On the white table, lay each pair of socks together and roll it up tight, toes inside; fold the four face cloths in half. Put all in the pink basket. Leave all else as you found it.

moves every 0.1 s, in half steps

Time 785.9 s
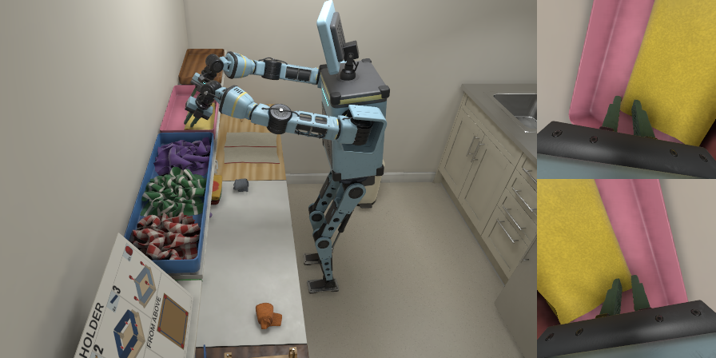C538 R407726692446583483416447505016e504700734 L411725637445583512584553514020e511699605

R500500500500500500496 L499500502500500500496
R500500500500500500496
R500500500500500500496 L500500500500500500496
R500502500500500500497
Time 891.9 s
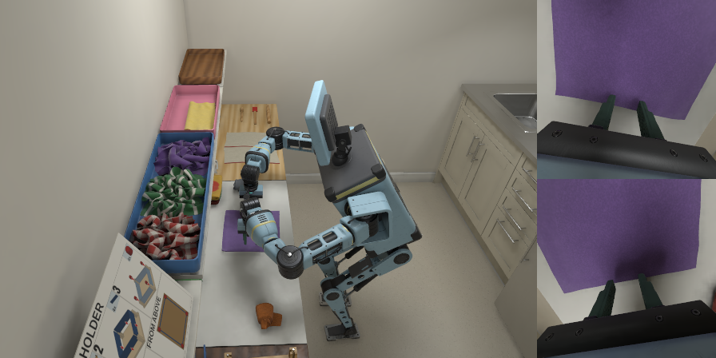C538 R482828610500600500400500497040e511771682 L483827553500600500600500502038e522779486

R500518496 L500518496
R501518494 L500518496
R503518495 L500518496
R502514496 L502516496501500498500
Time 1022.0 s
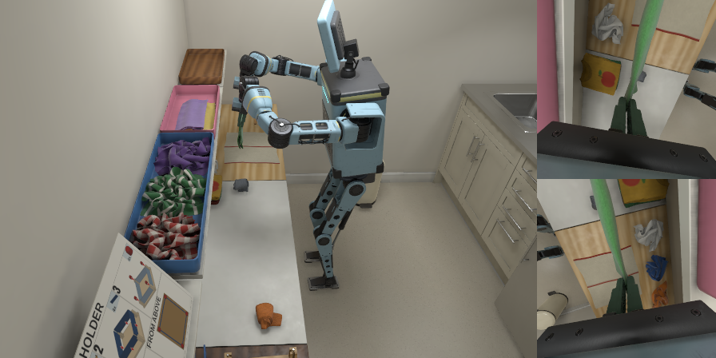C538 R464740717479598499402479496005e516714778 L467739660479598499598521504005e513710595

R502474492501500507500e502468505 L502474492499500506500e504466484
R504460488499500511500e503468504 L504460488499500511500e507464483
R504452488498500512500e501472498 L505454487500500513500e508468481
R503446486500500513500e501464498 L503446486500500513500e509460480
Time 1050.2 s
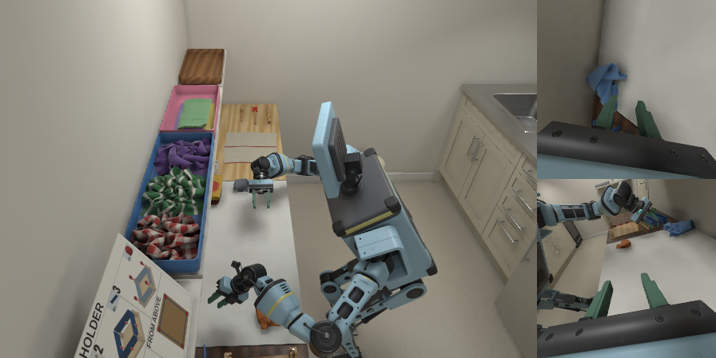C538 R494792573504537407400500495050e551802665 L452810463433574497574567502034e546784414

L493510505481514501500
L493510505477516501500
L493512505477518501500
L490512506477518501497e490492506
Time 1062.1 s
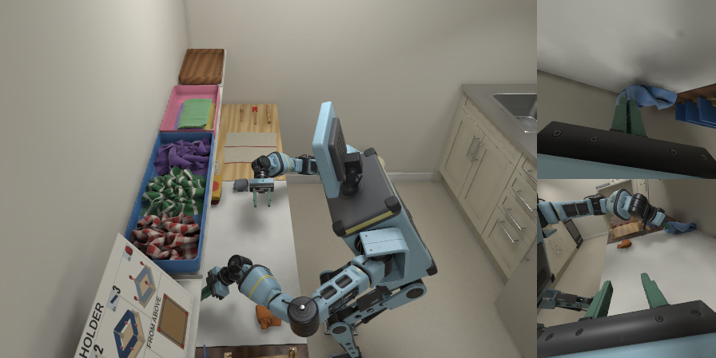C538 R495792575505536407400500495050e552802666 L437815473427565480528501404003e530775428

R504502502498500499500 L537466529502506492500
R504502502 L536466531504506493500e501476494
R504502500 L537466529504504493500e501474494
R504504500497500501500 L538466527503504495500
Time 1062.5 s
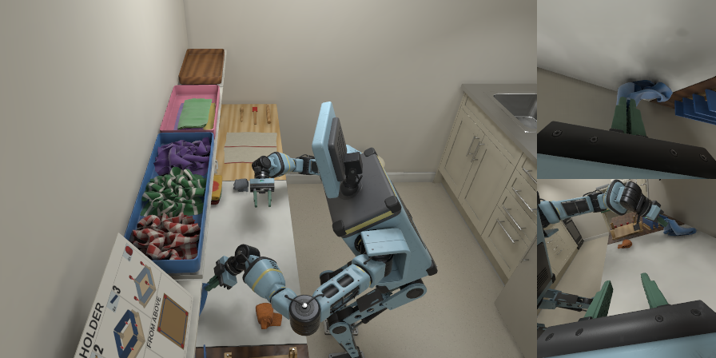C538 R496793575505536407400501495050e553802667 L445808480430569484524502403003e531770427

R504504500 L537466529504506493500
R503504499 L537466529505504491500
R503504499 L537464529506504489500
R504504497498500499500 L539464530508504489500
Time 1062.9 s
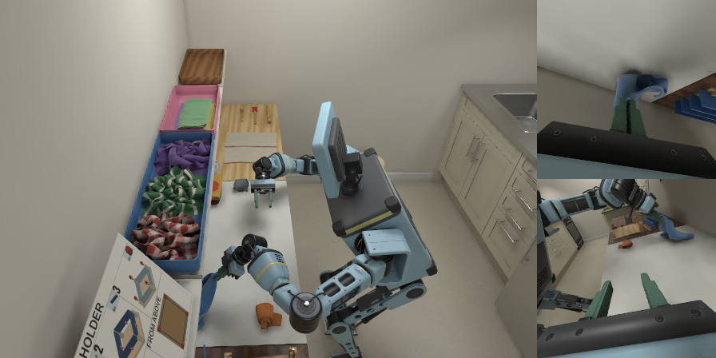C538 R497794575505535406400500495050e554803667 L453800486433574489521504402003e531766427

R504502497 L539466530510504490500
R505502496 L539466530510502490500
R504504497e504496505 L539466528509502487500
R504504497497500501500e504498505 L539466530509504487500
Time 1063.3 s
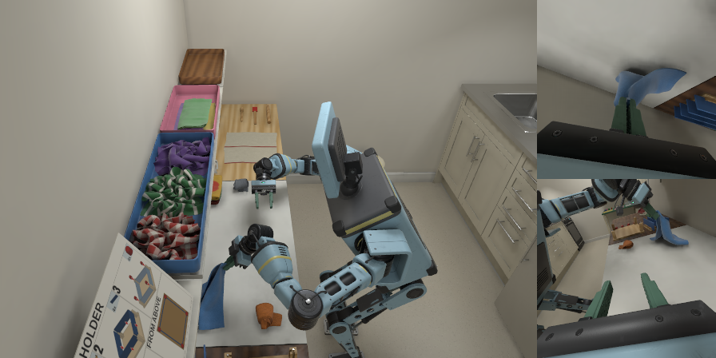C538 R498794574505534406400501495050e555803667 L462793492440580496519509402003e530762427

R502502496 L539464530510504490500
R503502495 L539466528510502490500
R503502495 L539464528510502490500
R503504495 L539464530509504487500
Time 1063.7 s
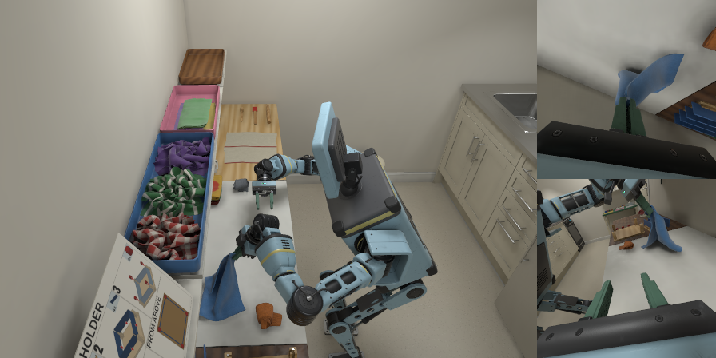C538 R498795573505533406400500495050e556804667 L470785499446584503518516403003e529759428

R503502495498500499500 L537464529509504487500
R503502495 L535462528510502490500
L533460527510502490500
R502500496 L530458525510502490500e495472513
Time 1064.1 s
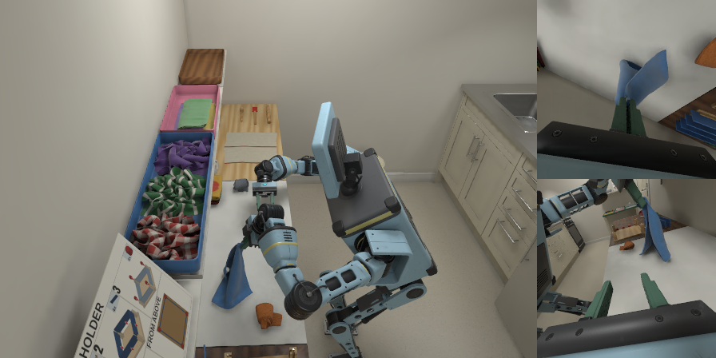C538 R499795572505532405400501495050e556804667 L478777505453588511517521404003e528755431

R503500495 L527454526510500490500
R503502495 L527454526510500490500
R503502495497500501500 L527452526513500489500
R503500495 L525452525513500489500
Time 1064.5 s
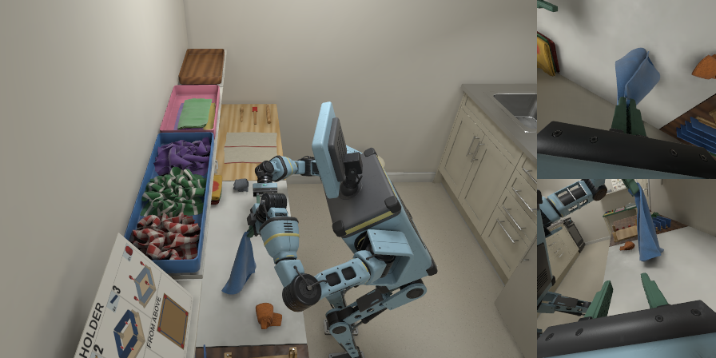C538 R499796571505531405400500495050e556805667 L484767511460590518519528406003e527750434

R503500495500500500500 L525450525510500490500
R503502495 L523450524510500490500
R501502494 L520450522510500490500
R501500494 L516448517508500493500
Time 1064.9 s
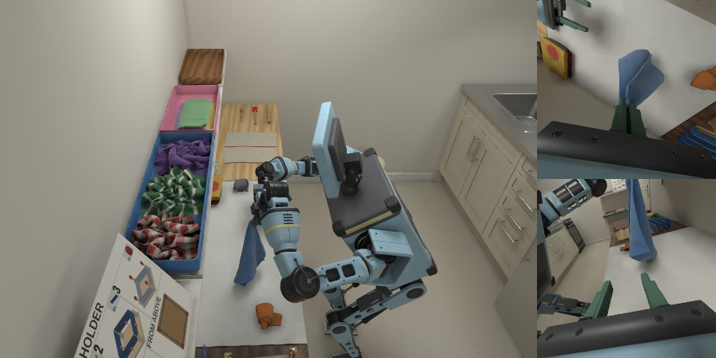C538 R500796570505531405400500495050e556805666 L489756516468591526521533408003e526745438

R503500495 L512446516507500495500
R503500495 L510444515507500495500
R503502495 L507444513507500495500e502466517
R501502494 L507442513509498496500
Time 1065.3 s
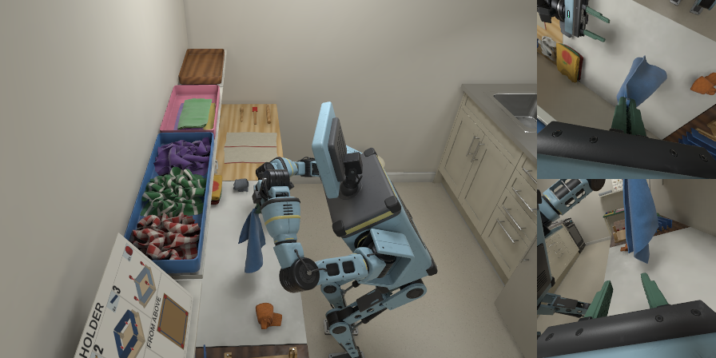C538 R500796569505531405400500495050e555805666 L492744519471591531523538410003e525739442

R501500494 L507444513509498496500
R502500496 L506456510506500497500
R501500498 L503470506504500497500
L502486505
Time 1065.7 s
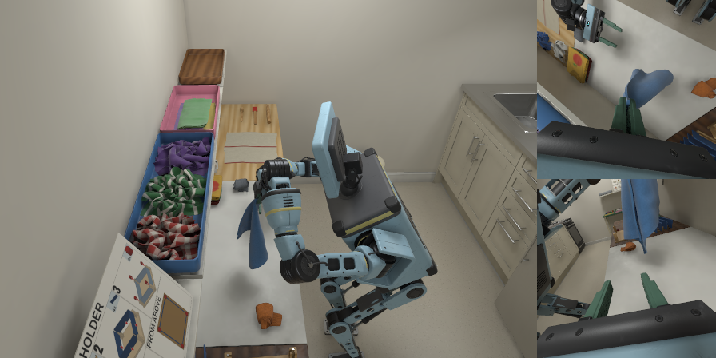C538 R501796568505531405400500495050e555806666 L493734521474590535524541412003e526734445

L499494502
hold
hold
hold
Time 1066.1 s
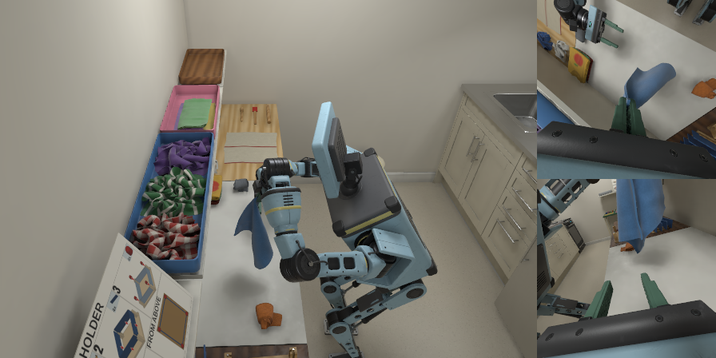C538 R501796568505531405400500495050e555806666 L493733521474590535524541412003e526733445

hold
hold
hold
hold
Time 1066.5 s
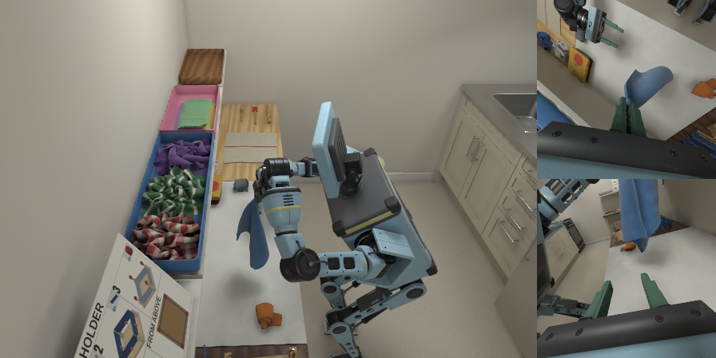C538 R501796568505531405400500495050e555806666 L493733521474590535524541412003e526733445

hold
hold
hold
hold
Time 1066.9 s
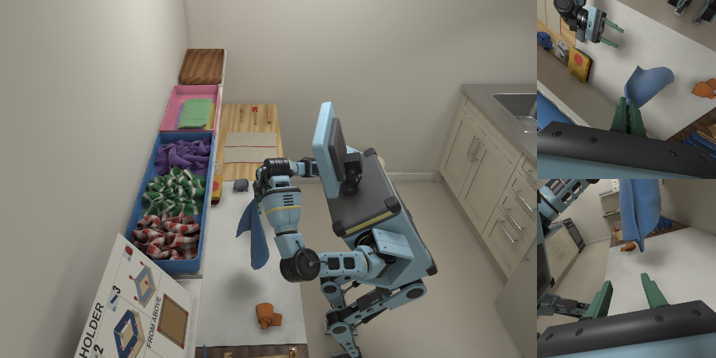C538 R501796568505531405400500495050e555806666 L493733521474590535524541412003e526733445

hold
hold
hold
hold
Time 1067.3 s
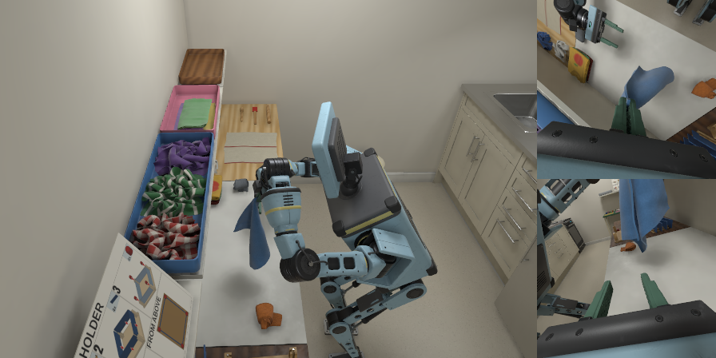C538 R501796568505531405400500495050e555806666 L493733521474590535524541412003e526733445

hold
hold
hold
hold
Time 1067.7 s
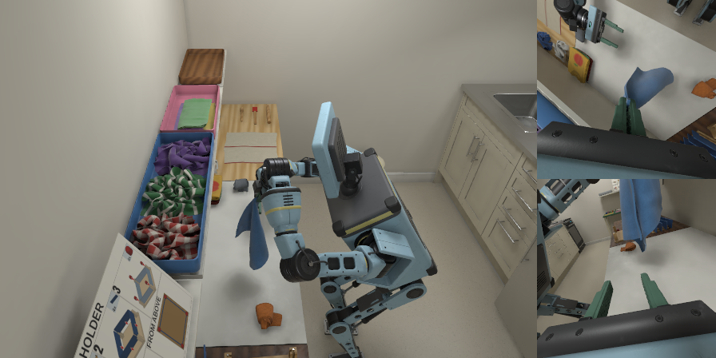C538 R501796568505531405400500495050e555806666 L493733521474590535524541412003e526733445

hold
hold
hold
hold
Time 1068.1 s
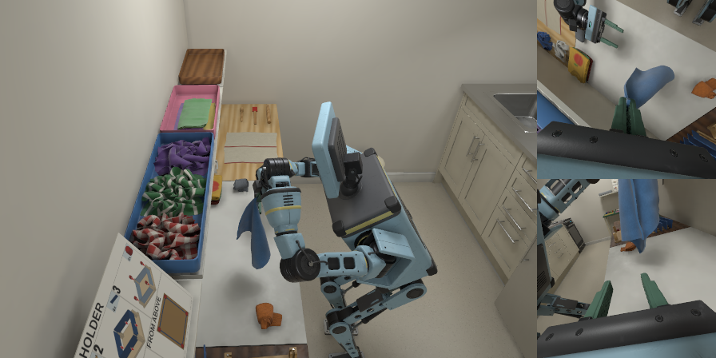C538 R501796568505531405400500495050e555806666 L493733521474590535524541412003e526733445

hold
hold
hold
hold
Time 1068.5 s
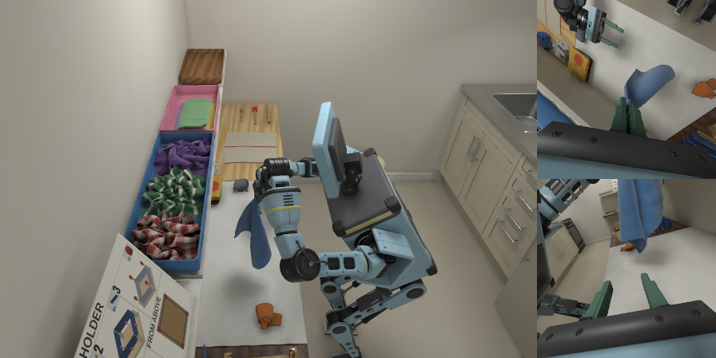C538 R501796568505531405400500495050e555806666 L493733521474590535524541412003e526733445

hold
hold
hold
hold
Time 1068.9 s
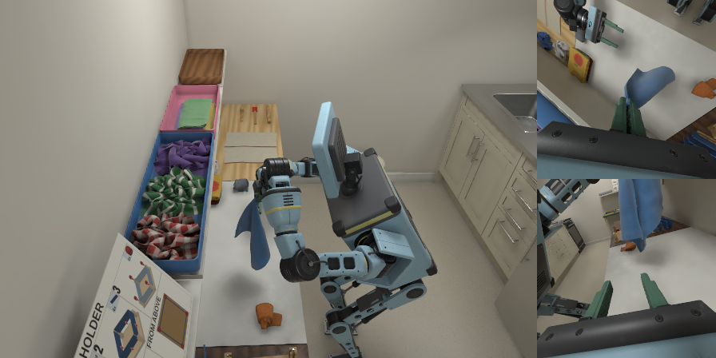C538 R501796568505531405400500495050e555806666 L493733521474590535524541412003e526733445

hold
hold
hold
hold
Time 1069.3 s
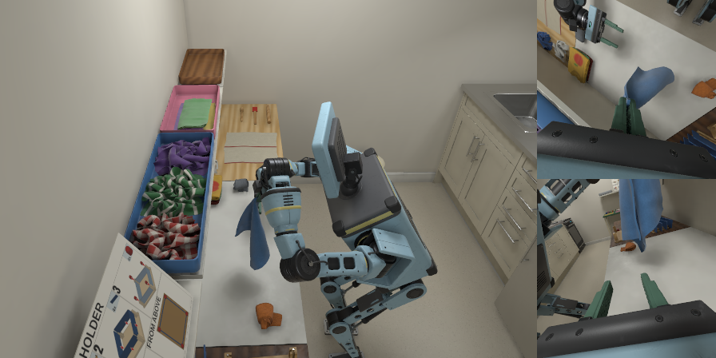C538 R501796568505531405400500495050e555806666 L493733521474590535524541412003e526733445

hold
hold
hold
hold
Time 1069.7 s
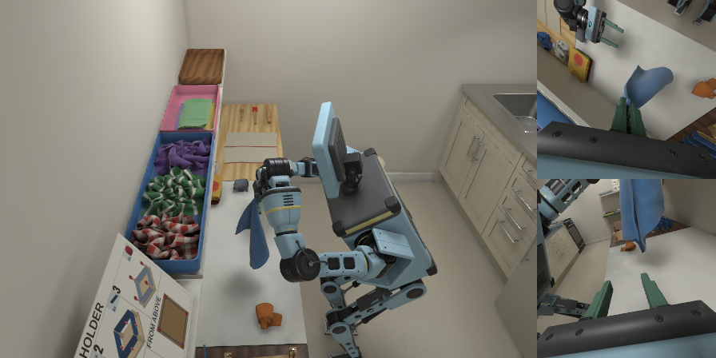C538 R501796568505531405400500495050e555806666 L493733521474590535524541412003e526733445

hold
R497498501500498500500 L501500498500504500500e503498495
R493496501500496500500 L501502498500510500500e506492492
R489494499500494500500 L501500498499514502500e509488491
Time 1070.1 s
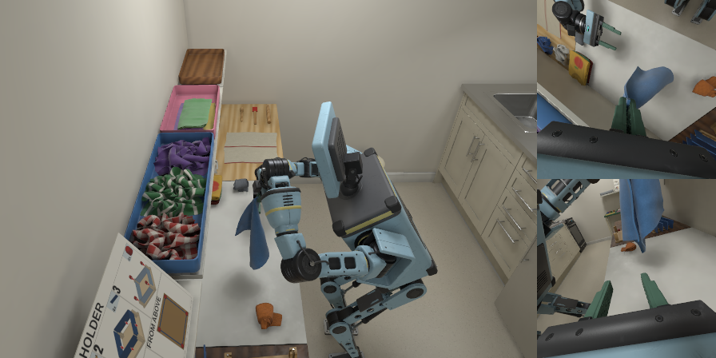C538 R500795568506531405400500493050e554806665 L493734521475590536520541411003e526733445

R488494501500494500500 L501500498499518502500
R486492501502494501500 L503500499499520502500
R486492501502492501500 L503502499499520502500
R486492501502492501500 L503500499497520501500
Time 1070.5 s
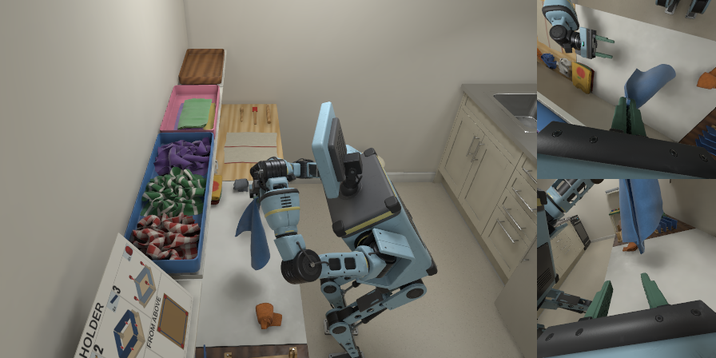C538 R497794568512532406401500488050e549806662 L493734521480590538506540409003e526733444

R486492501501492498500 L501500498497520501500
R487492502500492500500 L500500500499520502500
R487492500502492501500 L501502498499520502500
R486494501502494501500 L504500497498520504500e500498500
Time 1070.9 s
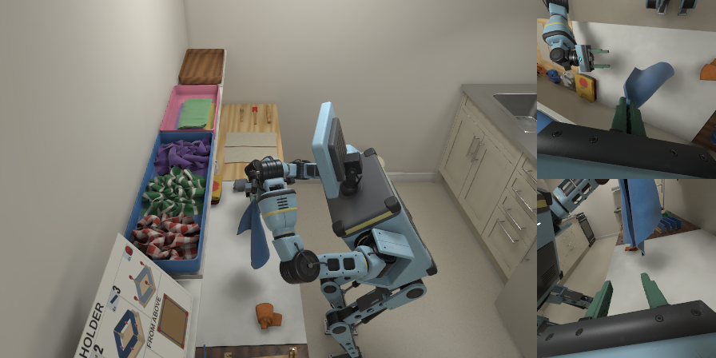C538 R494792568517533407402500482050e545805659 L494734521485591540492539408003e525735445

R486492501500494500500 L503500499498520504500
R486492501500492500500 L501500498497520501500e503494499
R486492501502492501500 L501502498497520501500e507488495
R487492500502492501500 L502500496499520502500
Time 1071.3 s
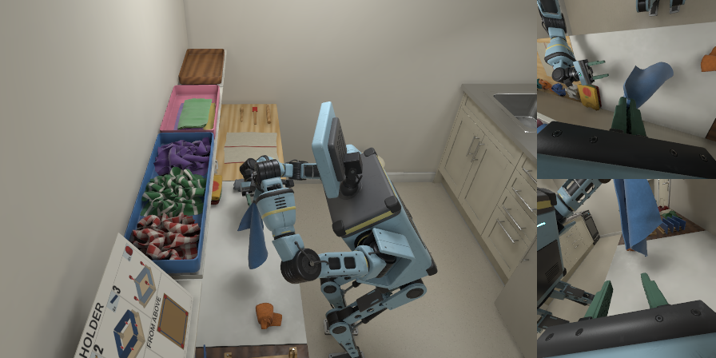C538 R491790569522534409403500476050e540803656 L494734520489591540477537410003e526733444

R488492498500492500500 L504500497499520502500
R486492497500494500500 L503502499499520502500
R486494497502494501500 L500502500501520503500
R486492497502492501500 L501500498502520501500
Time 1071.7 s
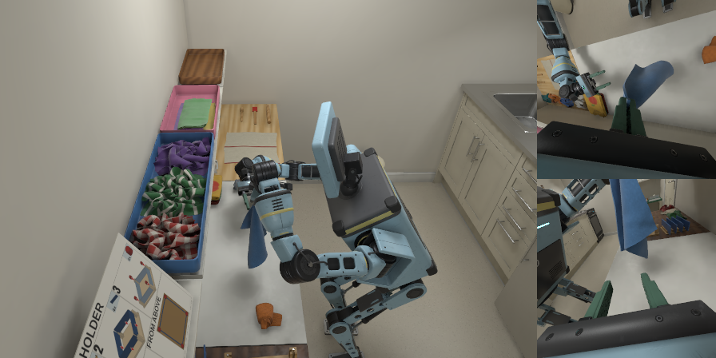C538 R488789568527535410404500471050e536802652 L495734520494591541463536414003e525734445

R487492495502492501497 L501500498500520500500
R487492495502492501500 L503500499500520500500e501496503
R487492495500492500500 L503500499502520501500
R487494495500492500500 L501500498501520503500e499500502
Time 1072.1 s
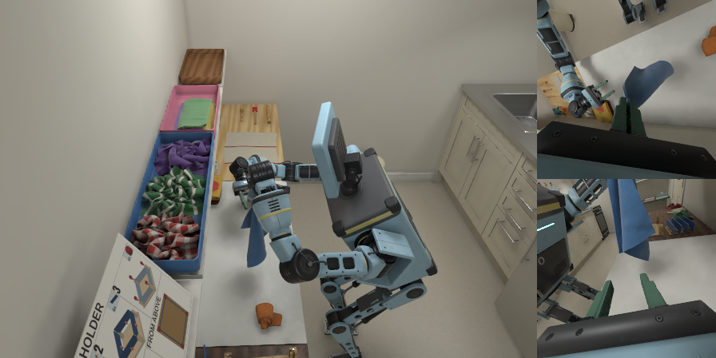C538 R485787567533535412406500465047e530800648 L495734520500591542451537421003e525734446

R487494495502494501500 L501502498501520503500
R487492495502494501500 L501502498500520500500
R487492495502492501500 L501502498500520500500
R487492495500492500500 L502500501502520501500
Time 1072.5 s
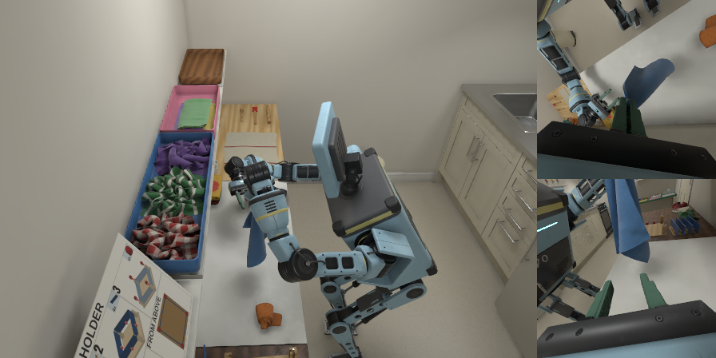C538 R482785566538536415409500460047e526797644 L495735519506591542439536430003e524735447

R487494495500492500500 L503500499501520503500
R487492495502492501500 L501500498501520503500e501496503
R487492495502494501500 L501500498500518500500
R491494495502494501500 L501500498500514500500
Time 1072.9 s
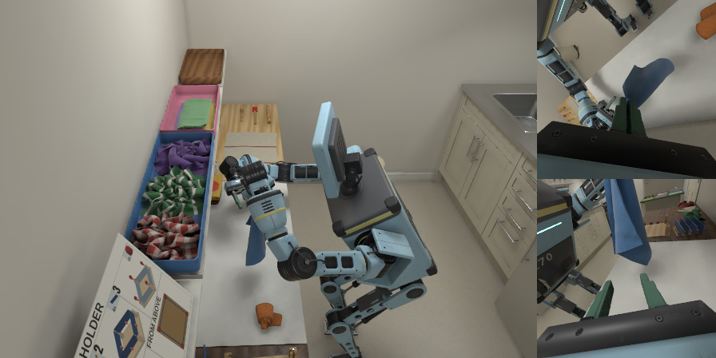C538 R479784565542537417411500455047e522795639 L496735519511591541429536439003e524735448

R492498498 L503500499500510500500
R496498500500498500500 L501500498500506500500
L500500500
hold
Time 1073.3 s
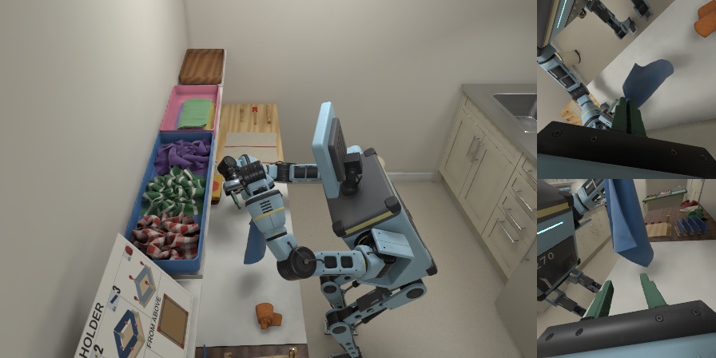C538 R478783564543537418412500453047e521793638 L496735519512591541427536442003e523736449

hold
hold
hold
hold
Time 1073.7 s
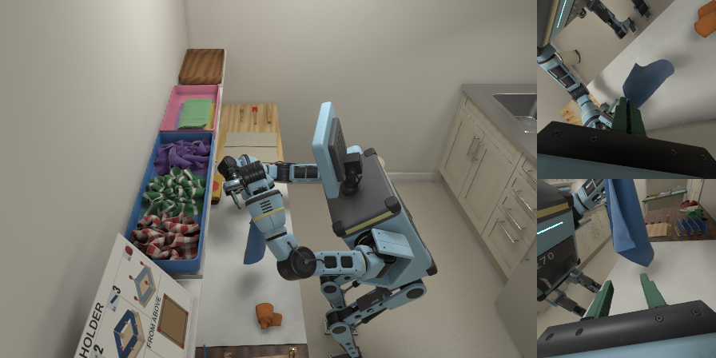C538 R478783564543537418412500453047e521793638 L496735519512591541427536442003e523736449

hold
hold
hold
hold
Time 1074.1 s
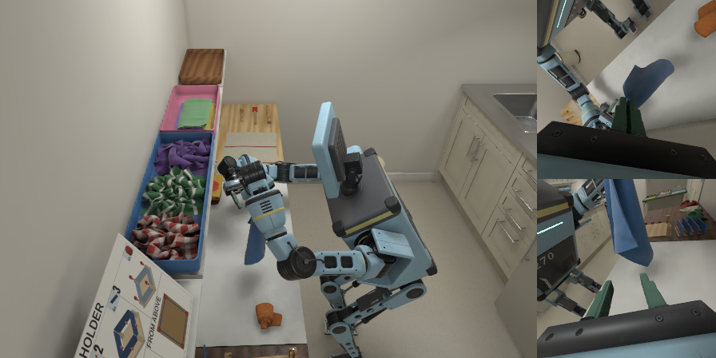C538 R478783564543537418412500453047e521794638 L496735519512591541427536442003e523736449

hold
hold
hold
hold
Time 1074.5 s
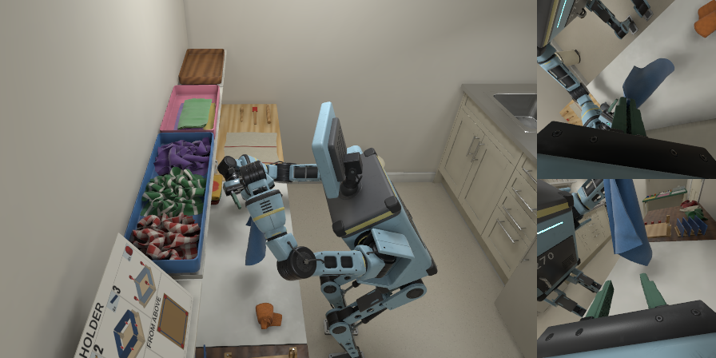C538 R478783564543537418412500453047e521794638 L496735519512591541427536442003e523736449

hold
hold
hold
hold
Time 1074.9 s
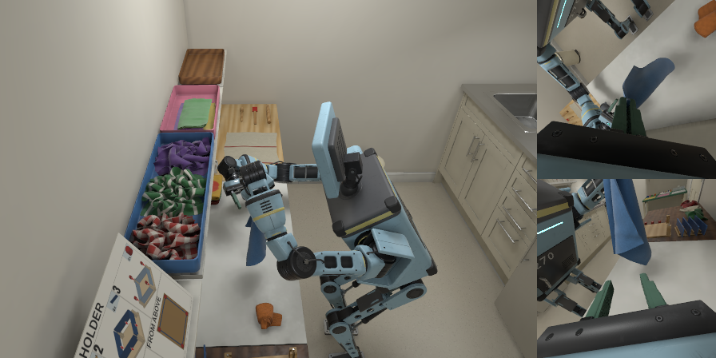C538 R478783564543537418412500453047e521794638 L496735519512591541427536442003e523736449

R498500495500498500500
R498500487498496499500
R498498483498494499500
R497498480498492499500
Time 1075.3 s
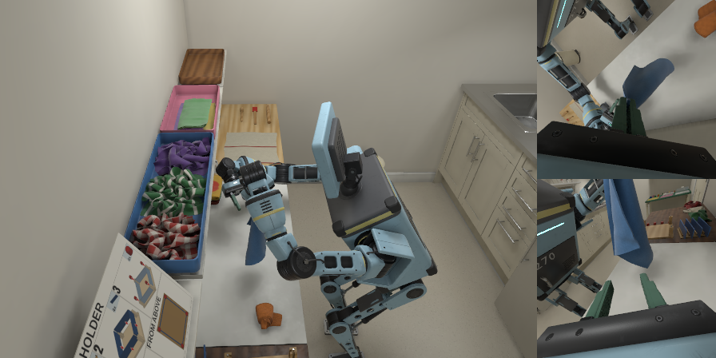C538 R478783562546536419413500450047e519793635 L496735519512591541427536442003e523736449

R495496479498490499500
R495498479498490499500
R496498478496492498500
R496498478496492498500
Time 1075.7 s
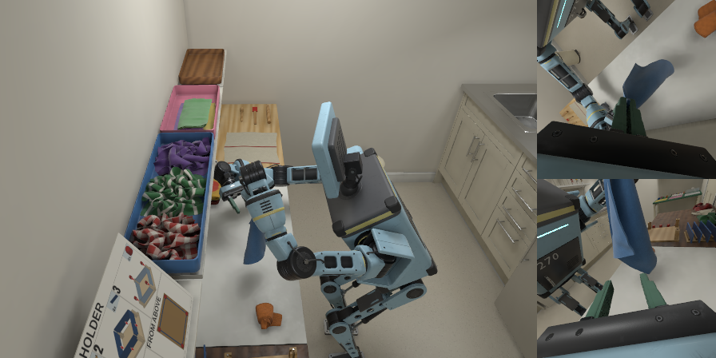C538 R477783557552534422417500444047e516791629 L496735519512591541427536442003e523736449

R495498479498492499500
R495498479498492499500
R498498478498490499500
R498498478499490497500
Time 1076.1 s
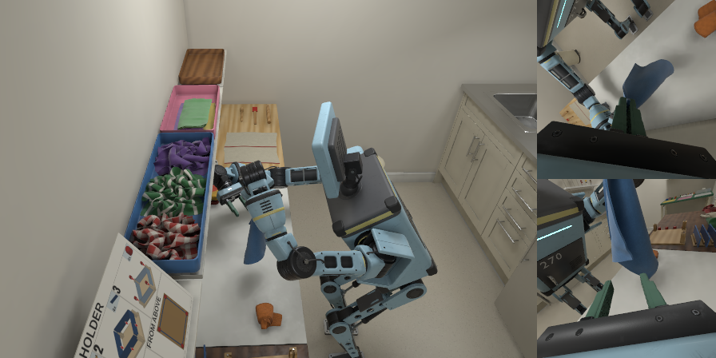C538 R477782552558532425421500438047e513789622 L496735519512591541427536442003e523736449

R496498478497492496500
R495496479496492498500
R500496479498490499500
R500494479498488499500
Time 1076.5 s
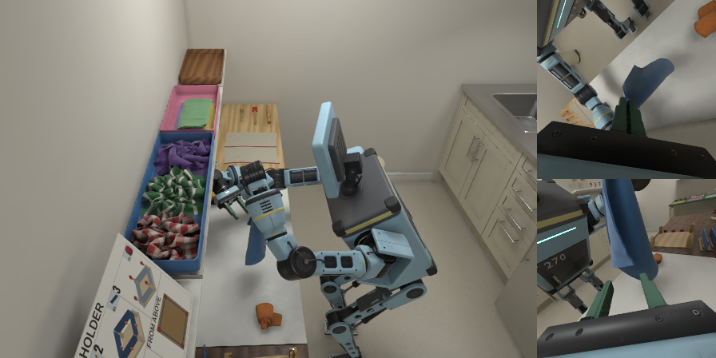C538 R476781548564530429426500433047e511786615 L496735519512591541427536442003e523736449

R501496478498488499500
R502496479498490499503
R502494479498490499500e491472475
R502494479498488499500e494466474
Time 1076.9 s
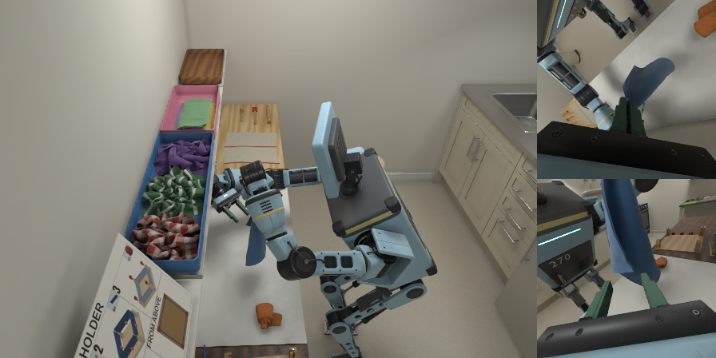C538 R477780543570529435432500427050e509781608 L496735519512591541427536442003e523736449

R504494480498488499500e491464475
R506498480498490499500e494468481
R509500484498494499500e497484494
R513502484
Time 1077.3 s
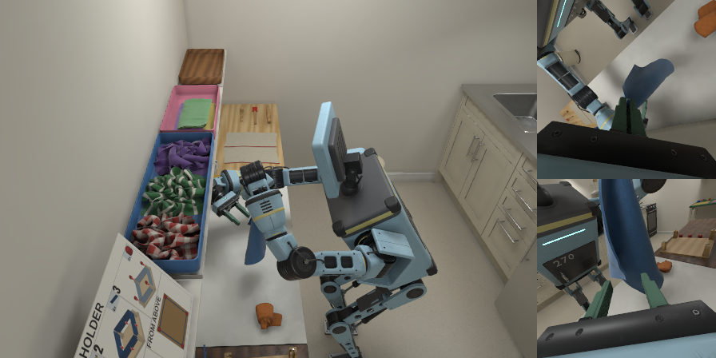C538 R478780539574527439437500423050e508775604 L496735519512591541427536442003e523736449

R515504485
R515504485
R516506486
R516506486
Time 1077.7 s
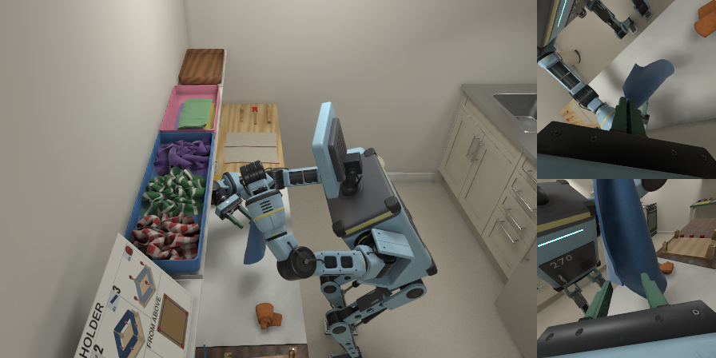C538 R481781536574527439437500423050e508779606 L496735519512591541427536442003e523736449

R516506486
R516506486
R515506490
R508504493
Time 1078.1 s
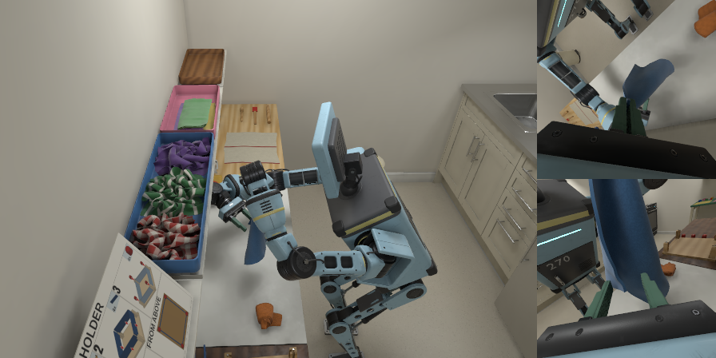C538 R485782534574527439437500423050e509782608 L496735519512591541427536442003e523736449

hold
R501500498
hold
hold
hold
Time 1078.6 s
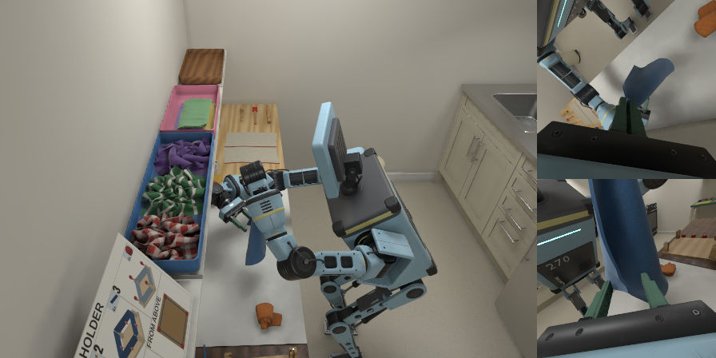C538 R485782533574527439437500423050e509782608 L496735519512591541427536442003e523736449

hold
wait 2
R500500500500500500496
hold
R500500500500500500496
